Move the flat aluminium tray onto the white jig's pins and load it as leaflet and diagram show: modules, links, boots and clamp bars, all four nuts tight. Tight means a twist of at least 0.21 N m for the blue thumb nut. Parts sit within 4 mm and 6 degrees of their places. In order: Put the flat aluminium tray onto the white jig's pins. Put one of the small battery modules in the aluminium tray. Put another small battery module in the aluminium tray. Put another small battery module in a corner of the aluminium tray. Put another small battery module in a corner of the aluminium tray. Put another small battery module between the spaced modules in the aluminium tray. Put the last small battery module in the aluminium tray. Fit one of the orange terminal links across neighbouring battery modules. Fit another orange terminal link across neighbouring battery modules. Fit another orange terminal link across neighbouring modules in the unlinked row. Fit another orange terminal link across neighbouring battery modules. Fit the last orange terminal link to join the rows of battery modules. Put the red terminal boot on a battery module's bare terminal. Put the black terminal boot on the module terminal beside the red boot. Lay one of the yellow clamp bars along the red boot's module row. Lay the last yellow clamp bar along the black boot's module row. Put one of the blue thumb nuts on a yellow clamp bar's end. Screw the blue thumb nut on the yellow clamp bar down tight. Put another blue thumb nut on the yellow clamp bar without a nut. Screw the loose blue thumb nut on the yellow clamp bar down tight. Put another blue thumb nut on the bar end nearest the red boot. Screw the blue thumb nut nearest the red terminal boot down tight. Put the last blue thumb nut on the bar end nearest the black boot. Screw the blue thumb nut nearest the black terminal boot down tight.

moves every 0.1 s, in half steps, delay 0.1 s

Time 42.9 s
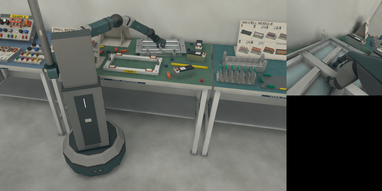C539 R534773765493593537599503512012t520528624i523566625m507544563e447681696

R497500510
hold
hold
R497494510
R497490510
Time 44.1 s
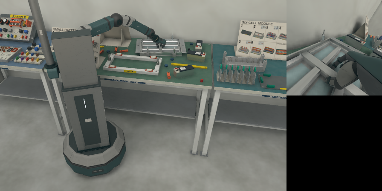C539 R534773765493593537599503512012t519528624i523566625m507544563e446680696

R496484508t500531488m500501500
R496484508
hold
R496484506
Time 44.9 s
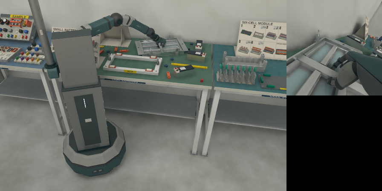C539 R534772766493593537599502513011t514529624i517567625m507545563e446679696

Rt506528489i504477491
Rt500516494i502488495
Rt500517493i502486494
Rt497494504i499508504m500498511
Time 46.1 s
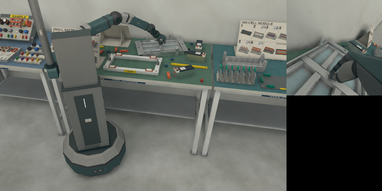C539 R534765766493596527597500525000t515542625i516555626m507543574e445677696

R500498500500500500500t501513495i502486495m500500499
Rt501514495m500500497
R501496502497498499500t501506498i501496498
R503492501497496499500t501504499i501498499m500500497
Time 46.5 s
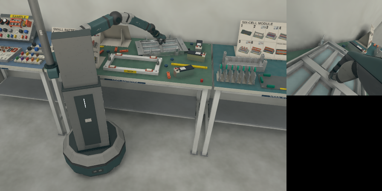C539 R534765766493596526597500526000t515543624i516553626m507543571e445677696

R503492501497496499500m500500497
Rm500500497
R500500500t500504498
Ri500497499
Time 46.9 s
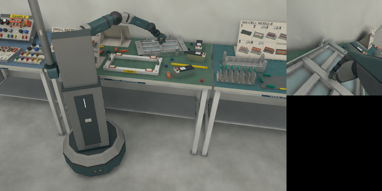C539 R534764766493597525596500527000t515543624i517554626m507543568e445677696

Rt500503498i500498499
Rt500496501i499507502m499500505
Rt500480503i499519503m499503526
Rt498460503i501536502m498524549
Rt500453499i503539498m498557550
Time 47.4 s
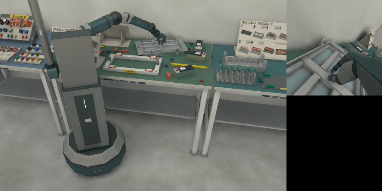C539 R534764766493597525596500527019t514525627i516573629m505546595e445677696

Rt501465497i505533495m499553530
Rt502479496
Rm500517499
Rt500496499m500510500
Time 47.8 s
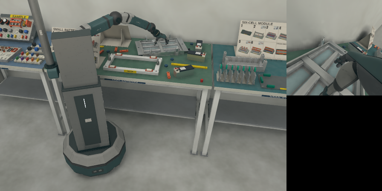C539 R534764766493597525596500527096t515490624i520605624m504597625e445677696

hold
Rt500506501i500490501m500490500
Rt500512501i500483501
Rt500514501i500485501m500488500
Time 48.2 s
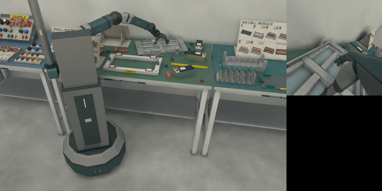C539 R534764766493597525596500527087t515494624i521596625m504597625e445677696

Rt500513500i500487500m500488500
Rt500512500i500487500m500488500
Rt500512500i500488500m500488500
Rt500512500i500495500m500489500
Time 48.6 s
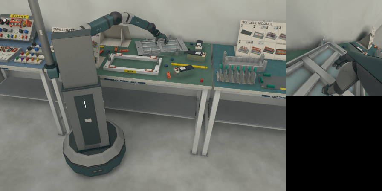C539 R534764766493597525596500527056t515510624i521579625m504583625e445677696

Rt500504500i500496500m500495500
Rt500503500m500496500
Rt500503500
Ri500498500
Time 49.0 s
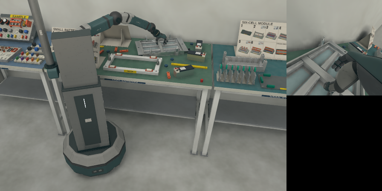C539 R534764766493597525596500527045t515516624i521576625m504576625e445677696

Rt500509499i500494499m500496499
Rt500503500i500498500m500499500
Rt500499500i501501500
Rm500502500
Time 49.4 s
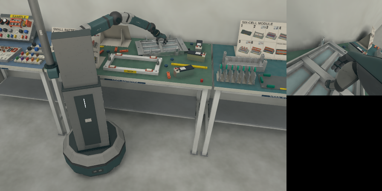C539 R534764766493597525596500527038t515521624i521573625m504574625e445677696

Rm500501500
Ri500501500
R500504500t500501500
R497520499504500494500t500506500i500497500m500499500
R497534499507500491500t500501500i499500500m499500500
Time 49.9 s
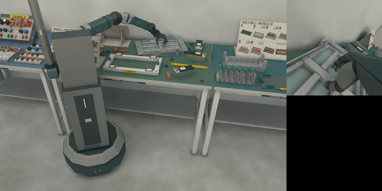C539 R534765766493596525596499527041t515519624i521575625m504575625e445677696

R497536499t500506499i500497500m500498500
R500530500501500497500t500499500i500500501
R500516500
hold
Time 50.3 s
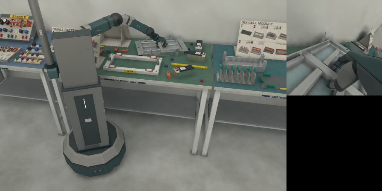C539 R534772766497596528596495527036t515522624i521573626m504573625e446680696

Ri500500499
hold
Rt500504500i500493499m500496500
Ri500496500
Rt500505500i500496500m500496500
Rt500504500i500502500m500496500
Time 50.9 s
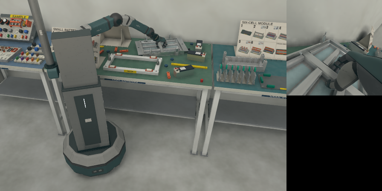C539 R534772766497596528596495527030t515524624i521570625m504570625e446680696

Rt500504500m500496500
Rt500504500m500496500
Rt499500500i500499500m499500500
Rt501512497i500492499m500496499
Rt502523492i499484496m500492497
